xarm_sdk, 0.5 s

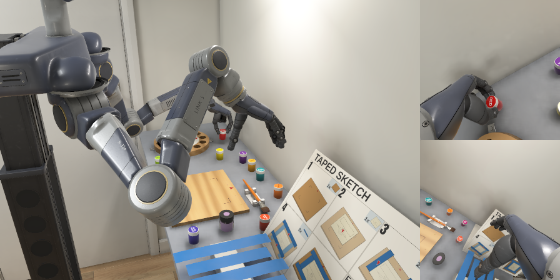R 475 -256 304, 0 0 -100, 100 -1 0, 96, tips 15 -12 123, 21 106 124, 4 106 125, -13 107 122, -28 104 102. L 571 380 68, 1 1 -100, -98 -18 -1, 24, tips 15 -27 124, 24 -66 125, 6 -66 125, -10 -40 64, -21 -40 58. Base. Camera 188 -998 673, 21 89 -41, 97 -24 -2
right.set_servo_cartesian([474.6, -256.1, 303.7, -179.9, -0.1, 89.5])
right.set_gripper_position(850)
right.move_thumb(15.0, -12.1, 123.1)
right.move_index(21.1, 105.7, 124.2)
right.move_middle(4.0, 106.3, 125.3)
right.move_ring(-12.5, 106.7, 121.6)
right.move_little(-28.2, 104.4, 102.2)
left.set_servo_cartesian([570.7, 380.2, 67.5, -179.4, 0.3, -79.9])
left.set_gripper_position(212)
left.move_thumb(15.2, -26.8, 124.2)
left.move_index(23.8, -65.6, 125.5)
left.move_middle(6.4, -65.8, 125.2)
left.move_ring(-9.6, -40.2, 63.9)
left.move_little(-20.9, -39.6, 57.9)
base.move(0.0, 0.0, 0.0)

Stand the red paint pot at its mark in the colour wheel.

right.set_servo_cartesian([473.7, -255.9, 304.1, -180.0, -0.1, 89.5])
left.set_servo_cartesian([494.3, 427.7, 77.4, -179.8, 0.3, -71.6])
left.set_gripper_position(74)
left.move_thumb(15.5, -41.8, 120.8)
left.move_index(22.8, -58.1, 123.5)
left.move_middle(5.9, -59.2, 123.2)
left.move_ring(-9.5, -40.1, 58.3)
left.move_little(-21.0, -40.4, 53.7)
base.move(0.0, 0.3, 0.0)
